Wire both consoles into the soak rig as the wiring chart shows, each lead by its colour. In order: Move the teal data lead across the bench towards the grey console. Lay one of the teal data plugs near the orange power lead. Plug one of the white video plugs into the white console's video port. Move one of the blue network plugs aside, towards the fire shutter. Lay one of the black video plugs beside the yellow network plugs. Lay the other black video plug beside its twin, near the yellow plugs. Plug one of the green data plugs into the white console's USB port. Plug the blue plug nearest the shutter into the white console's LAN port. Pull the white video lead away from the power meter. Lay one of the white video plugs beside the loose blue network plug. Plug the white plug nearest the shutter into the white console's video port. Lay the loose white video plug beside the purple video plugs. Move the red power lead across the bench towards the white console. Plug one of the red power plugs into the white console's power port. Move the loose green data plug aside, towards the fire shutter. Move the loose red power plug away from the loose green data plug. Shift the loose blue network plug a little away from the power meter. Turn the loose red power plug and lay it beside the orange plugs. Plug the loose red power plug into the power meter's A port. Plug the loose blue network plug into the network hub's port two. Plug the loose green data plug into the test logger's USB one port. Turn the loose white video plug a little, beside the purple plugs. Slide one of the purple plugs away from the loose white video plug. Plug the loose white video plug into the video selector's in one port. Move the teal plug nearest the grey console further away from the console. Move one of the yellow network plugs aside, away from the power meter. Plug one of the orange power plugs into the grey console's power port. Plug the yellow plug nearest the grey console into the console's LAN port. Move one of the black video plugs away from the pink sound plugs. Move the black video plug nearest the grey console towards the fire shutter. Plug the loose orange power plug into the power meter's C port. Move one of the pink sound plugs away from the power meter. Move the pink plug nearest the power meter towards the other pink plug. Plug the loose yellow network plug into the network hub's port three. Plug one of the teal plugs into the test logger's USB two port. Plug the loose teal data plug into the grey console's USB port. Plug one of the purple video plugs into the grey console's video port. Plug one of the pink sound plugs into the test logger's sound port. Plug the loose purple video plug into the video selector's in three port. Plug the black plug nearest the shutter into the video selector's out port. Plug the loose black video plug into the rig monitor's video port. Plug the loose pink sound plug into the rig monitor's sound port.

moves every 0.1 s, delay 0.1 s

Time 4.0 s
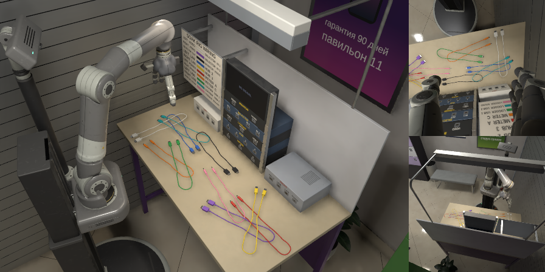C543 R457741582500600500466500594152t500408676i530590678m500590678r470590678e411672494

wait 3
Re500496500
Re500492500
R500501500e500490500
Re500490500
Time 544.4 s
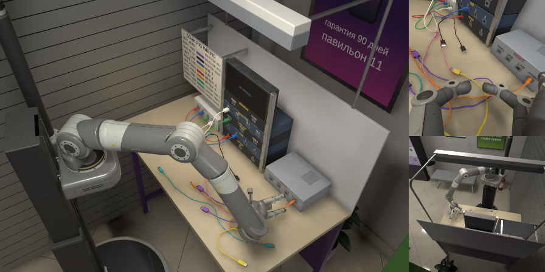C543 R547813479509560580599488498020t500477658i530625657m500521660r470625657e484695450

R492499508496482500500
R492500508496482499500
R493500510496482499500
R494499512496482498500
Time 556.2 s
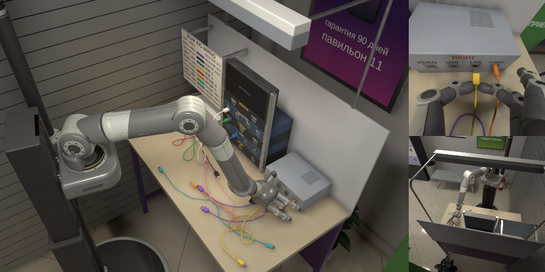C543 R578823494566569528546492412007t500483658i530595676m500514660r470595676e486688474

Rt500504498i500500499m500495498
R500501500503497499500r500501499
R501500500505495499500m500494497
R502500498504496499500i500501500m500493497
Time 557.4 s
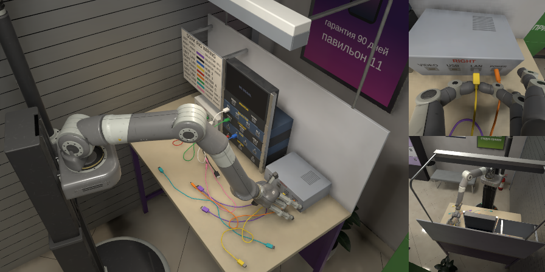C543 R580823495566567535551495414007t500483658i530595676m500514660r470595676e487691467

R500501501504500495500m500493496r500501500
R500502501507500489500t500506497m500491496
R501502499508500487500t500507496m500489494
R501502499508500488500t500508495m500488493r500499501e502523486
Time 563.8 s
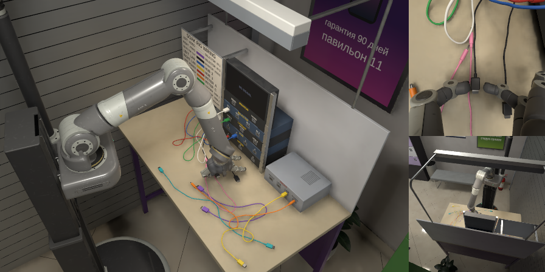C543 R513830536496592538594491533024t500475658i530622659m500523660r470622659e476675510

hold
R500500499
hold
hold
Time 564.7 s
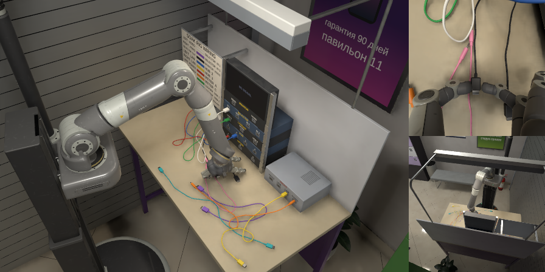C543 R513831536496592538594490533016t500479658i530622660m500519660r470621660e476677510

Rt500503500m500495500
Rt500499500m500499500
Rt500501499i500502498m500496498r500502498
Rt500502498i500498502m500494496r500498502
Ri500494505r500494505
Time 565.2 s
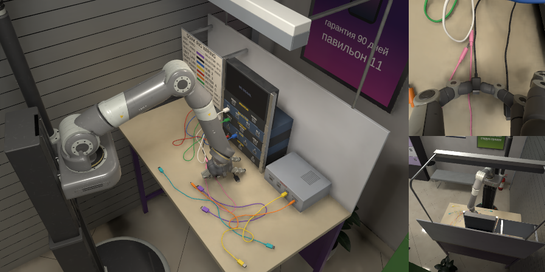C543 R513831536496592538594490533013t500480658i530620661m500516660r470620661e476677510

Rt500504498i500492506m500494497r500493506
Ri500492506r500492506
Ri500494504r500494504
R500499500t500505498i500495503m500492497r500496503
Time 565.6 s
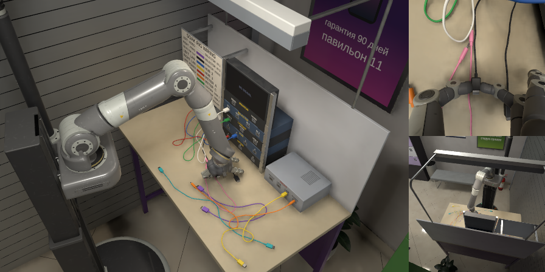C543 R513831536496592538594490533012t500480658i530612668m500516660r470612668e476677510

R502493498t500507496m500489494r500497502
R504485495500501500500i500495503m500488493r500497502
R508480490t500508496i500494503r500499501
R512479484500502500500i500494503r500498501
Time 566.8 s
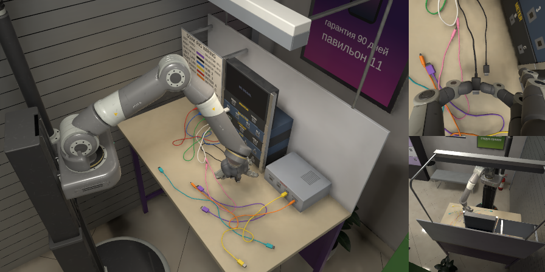C543 R530810515499592538596490525012t500480658i530598676m500515660r470603674e474666501

R517484475500503500500
R517485475500504500500
R516486476500504500500
R514488478500503500500
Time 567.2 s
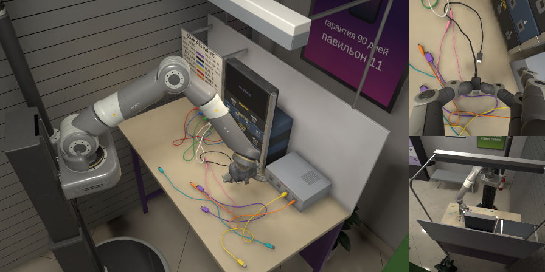C543 R537803504501592538598490519012t500480658i530598676m500515660r470603673e474664496

R512490482500503500500
R509493487
R505496493500501500500
hold
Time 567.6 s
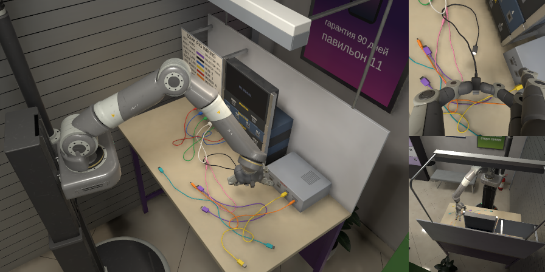C543 R542799497503592538598490516012t500480658i530598676m500515660r470603673e475664492

hold
hold
hold
R502503497
R505507493
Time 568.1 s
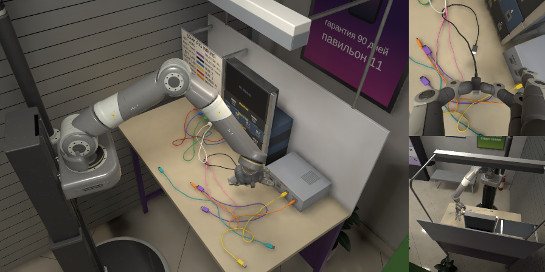C543 R542799497503592538598490516012t500480658i530598676m500515660r470603673e475664492

R508510489
R511511487e509513487
R511512486e509514486
R512511486501501499500e509515489
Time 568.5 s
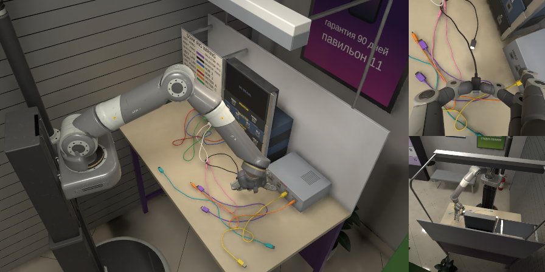C543 R545803492503592538598491516012t500480658i530598676m500515660r470603673e478669488

R511510486
R511509487
R509507488
R506505491
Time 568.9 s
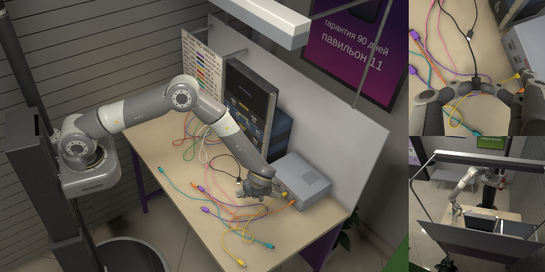C543 R551808486503592539598490515012t500480658i530598676m500515660r470603673e482675484

R503502496
R501501499
hold
hold
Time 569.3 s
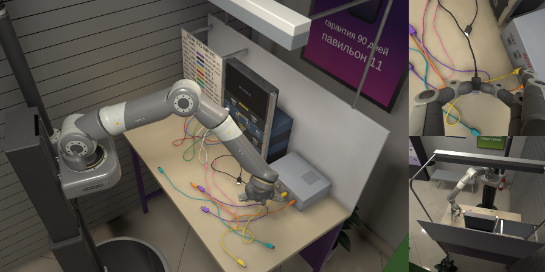C543 R552809484504592539598490515012t500480658i530598676m500515660r470603673e483677483

R492492504499502500500
R484483510499504501500
R477476516500506500500
R473474518500508500500
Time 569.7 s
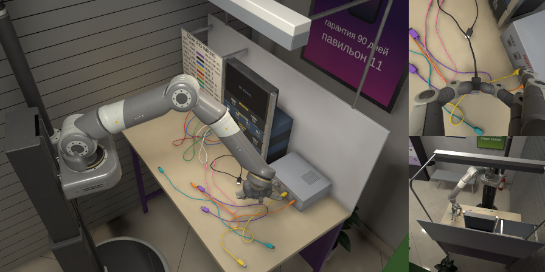C543 R549806486504592538599490512012t500480658i530598676m500516660r470603673e480672485

R470473520500509500500
R468474522500510501500
R466476523500511501500
R466477524500512501500
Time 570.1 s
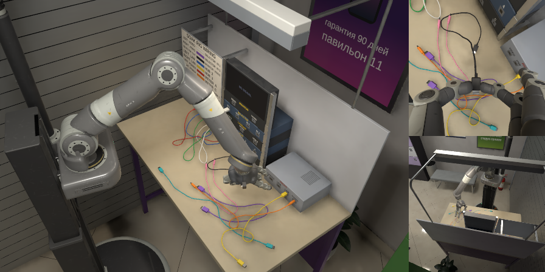C543 R536794495510592537599490498012t500480658i530598676m500516660r470603673e469655492

R466479525500512501500
R466481526500512501500
R465484527500512501500
R464486528500513500500
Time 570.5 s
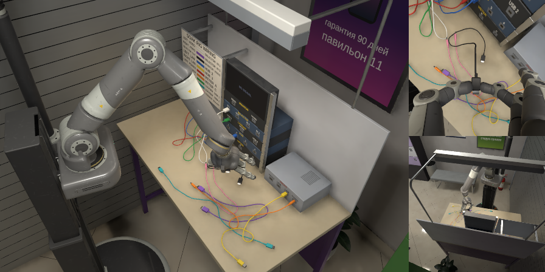C543 R521785506517592535597490479012t500480658i530598676m500515660r470603673e454640497

R464489528500514500500
R465491529500514501500
R466494531500514501500
R465497531500514500500
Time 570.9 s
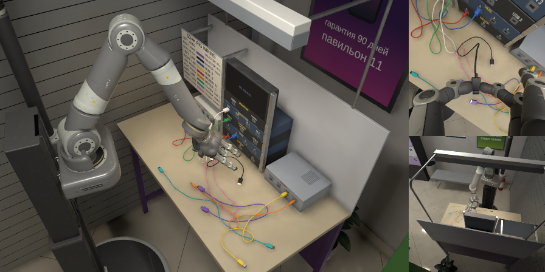C543 R505779518524592530590490458012t500480658i530598676m500515660r470603673e439630500

R467500529500513500500
R470502527500512500500
R473504525500511501500
R475506523500510501500
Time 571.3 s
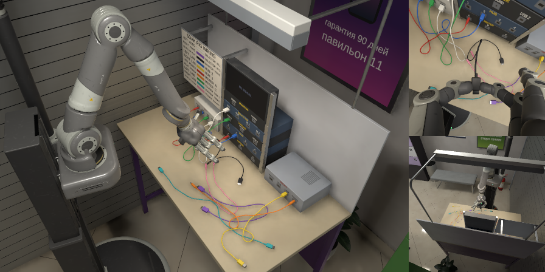C543 R491779531530592524579490440012t500480658i530598676m500515660r470603673e428626504

R477507521500509500500e479503527
R477508522500509500500e478505529
R476510522500510500500e476507532
R475512523500511499500e474510534
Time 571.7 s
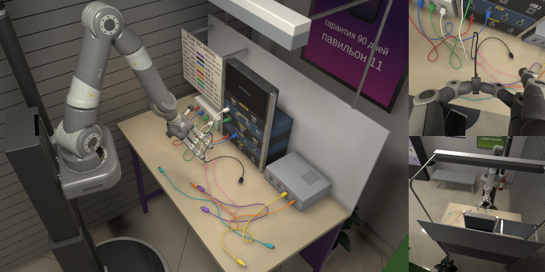C543 R480782541533592520570491429012t500480658i530598676m500515660r470603673e420628515

R472515526500512499500e470514537
R469519528500513500500
R469522528500512500500
R470523528500511499500
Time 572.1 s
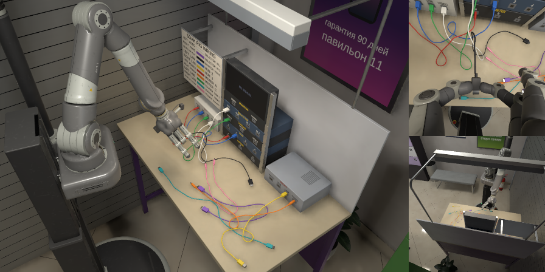C543 R468789552536592513556490417012t500480658i530598676m500515660r470603673e407633531

R470525526500511499500
R470526525500511500500
R471527524500510500500
R471528523501509500500
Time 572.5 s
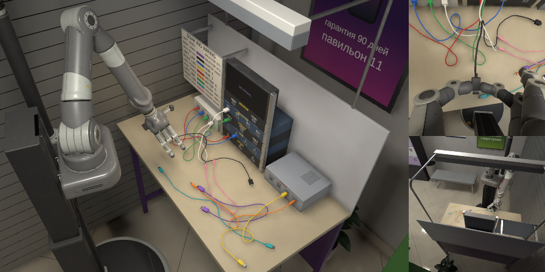C543 R455800564538592506540490409012t500480658i530598676m500515660r470603673e390646547

R471529522501509500500
R471529522500508500500
R472530522500507500500
R472530520500507500500
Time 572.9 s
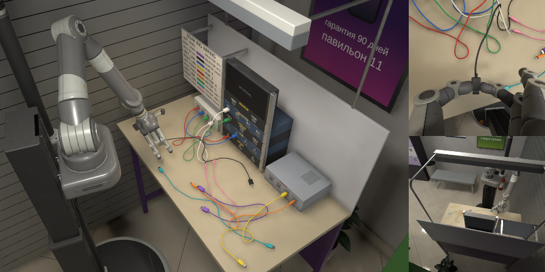C543 R442813574539592501527490404012t500480658i530598676m500515660r470603673e375660556

R473529518500507500500
R475527515500506500500
R479524510
R485518506501502500500
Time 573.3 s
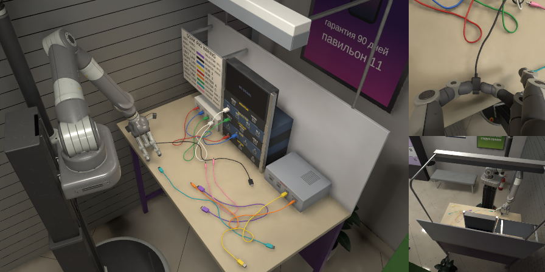C543 R430826582539592496516489402012t500480658i530598676m500515660r470603673e361676561

R492509502
hold
R500500500
hold
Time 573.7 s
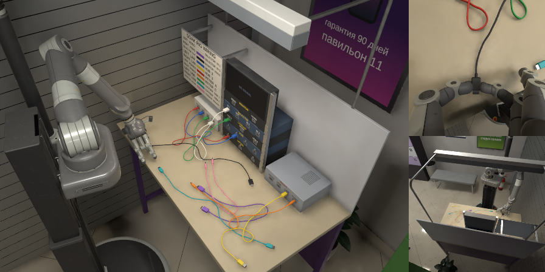C543 R426831583539592496514490402012t500480658i530598676m500515660r470604673e357681561

R500500500500500501500t500506497m500490495r500502499
Rt500502499m500497499r500501499
Rt500499500m500501500r500501500
Rt500498500m500502500
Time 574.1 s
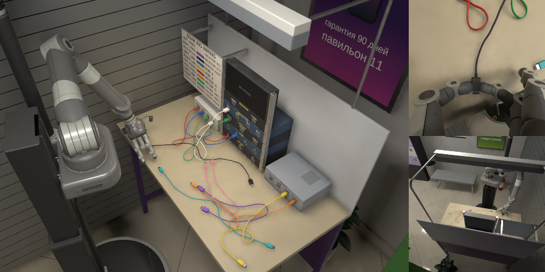C543 R426831583538592496514490402012t500480658i530598676m500515660r470605672e358680561

Rt500496500m500504500
Rt500495500m500505500
Ri500513492m500505500r500509494
Rt500498500i500516490r500514490
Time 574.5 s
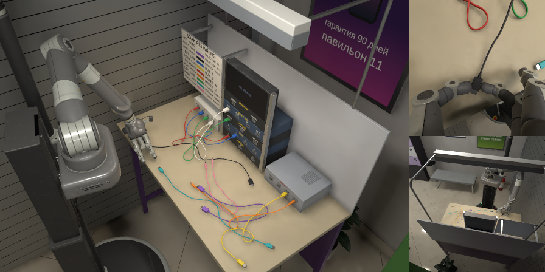C543 R426831583538592496514490401019t500477658i530598676m500519660r470605672e359680561

Ri500516490r500515489
Ri500515489r500510492
Ri500511491r500507494
R500500500
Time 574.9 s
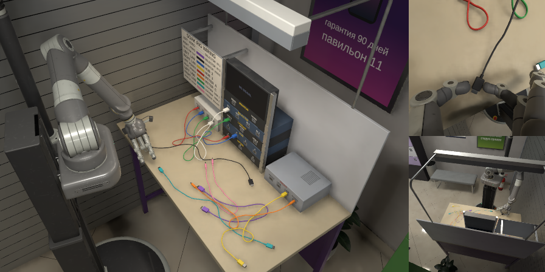C543 R426831583538592496514490401024t500475658i530617664m500522660r470621661e359680561

R500499500i500504497r500504497e502498500
R500496500i500502498e502495499
R500492500t500501500e499493497
R500487500e499489495
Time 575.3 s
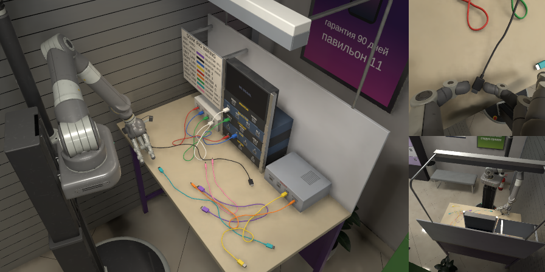C543 R426830584538592496514490402024t500475658i530624657m500522660r470624658e359679561

R500483500e499486494
R501488500e499491496
Re498496498
hold
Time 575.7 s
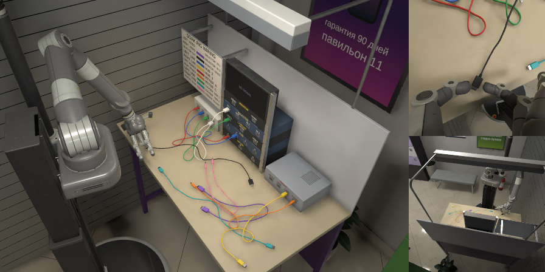C543 R426824584538592496514490401023t500475658i530624657m500522660r470625657e359674559

hold
R500487499t500504500m500495500
R502473498t500505500
R506462494m500494500
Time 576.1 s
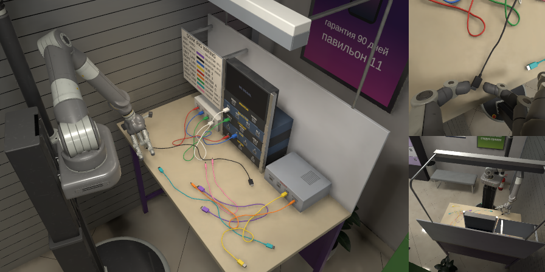C543 R426822584538592496514490402022t500476658i530624657m500521660r470625657e358673558

R512457490t500504500m500495500
R520461483t500503500
R529470476t500503500
R536483471t500500499m500498499
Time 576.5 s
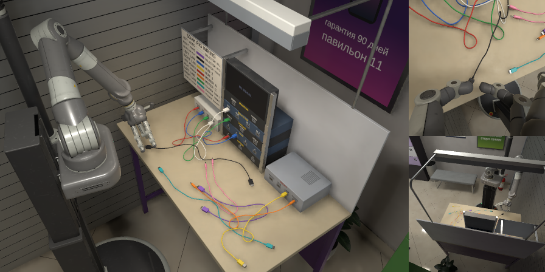C543 R431805579538592496514490401010t500481658i530624657m500515661r470625657e361658550

R539494469t500502498i500497503m500494497r500497503
R540502468t500501499i500500501m500498499r500500501
R540506468t500503499i500497503m500495498r500496503
R540507469t500502501i500501499m500503502r500501499
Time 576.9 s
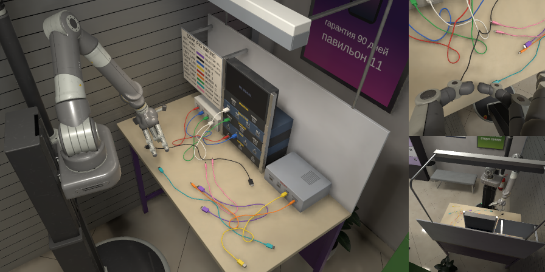C543 R448801566538592496514490402005t500483657i530624658m500511659r470624658e376651550

R541507470t500501501i500502498r500503497
R541506470r500505496
R542506471r500505496
R543506472r500503497
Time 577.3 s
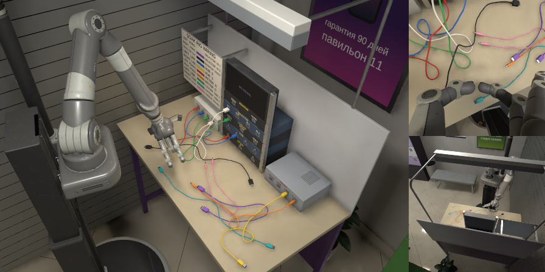C543 R466804552538592496514490402006t500484658i530622659m500513660r470622659e399650551

R544507473500500501500r500501499
R545506475500500503500
R545506476500499504500r500502498
R546506477500499503500
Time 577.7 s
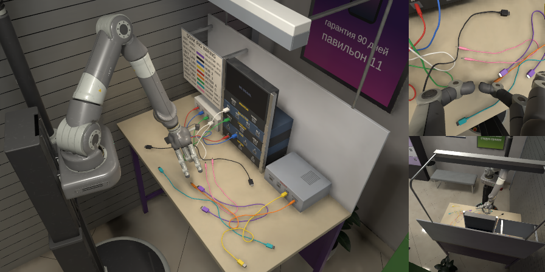C543 R485807540536593496514490402006t500484658i530623659m500513661r470623659e424651545

R546506478500500503500
R546505479500500503500
R548505479500499503500r500503497
R548506480500499503500
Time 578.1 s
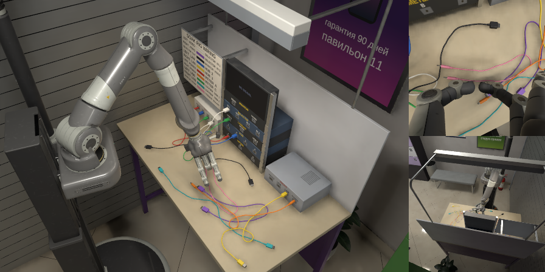C543 R506810530532595495516490402006t500484658i530623659m500513661r470622659e445653532

R547506481500500503500e537513467
R547507484499500503500e535516468
R549509487499499502500
R549511491500499502500
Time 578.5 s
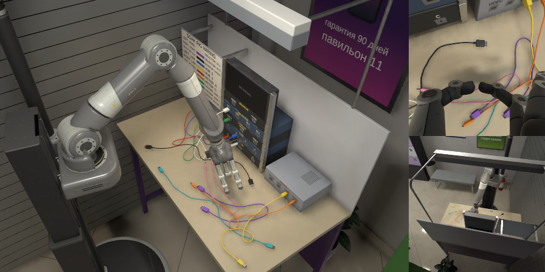C543 R527813522527596494517489402006t500484658i530623659m500513661r470622659e462660518

R548513496500500503500
R545514503500500502500
R540515508500499501500
R531514510
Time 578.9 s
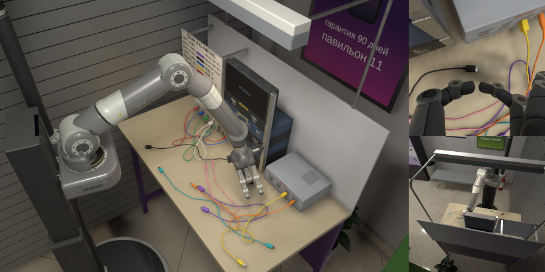C543 R548819520523597494518489402006t500484658i530623659m500513661r470622659e474673510

R522511510
R511505507
R503501503
hold
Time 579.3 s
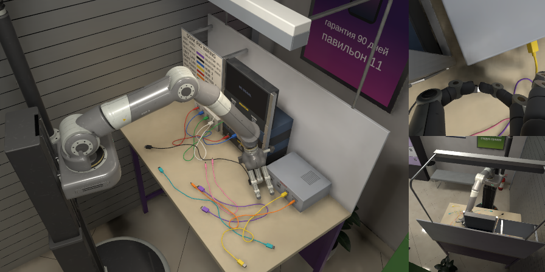C543 R559824524522597494519489402006t500484658i530623659m500513661r470622659e479684510

hold
R499509501501501500500
R498517502501502501500
R498519502
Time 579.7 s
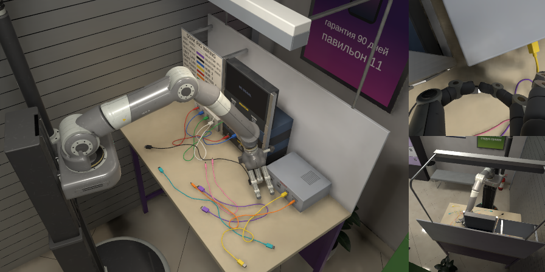C543 R558825524523597494518490402006t500484658i530623659m500513661r470622659e479685510

R500514503
R499509502
R498505500
R495503498
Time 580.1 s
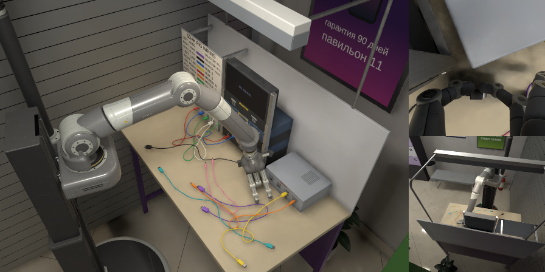C543 R558832525522597494517490402006t500484658i530623659m500513661r470622659e480690511

R492501498
R487500497
R483500496
R480499495
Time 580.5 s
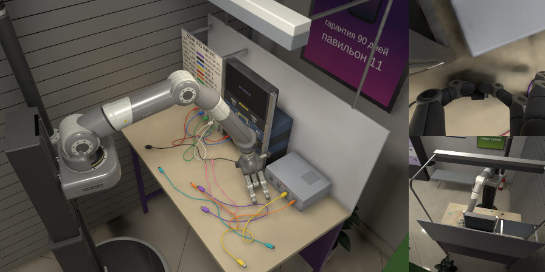C543 R554832524522597494517490402006t500484658i530623659m500513661r470622659e479688512

R480499495
R481500495
R483500495
R488500496500501500500
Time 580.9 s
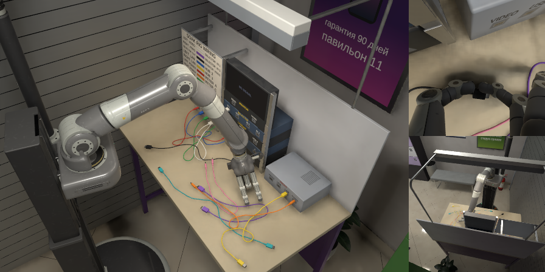C543 R546832522522597494518490402006t500484658i530623659m500513661r470622659e477683513

R493499498
R497495500500501500500
R500490501500502500500
R500485501500506500500
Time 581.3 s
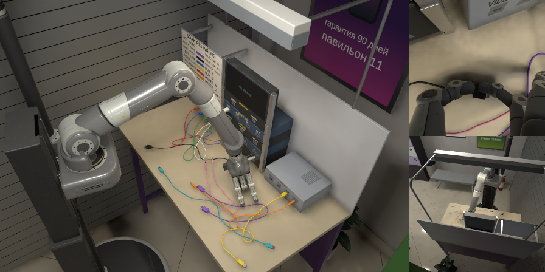C543 R542831521523597494516490402006t500484658i530623659m500513661r470622659e476680514

R498484500500509500500e494489503
R498490500500506501500
hold
hold
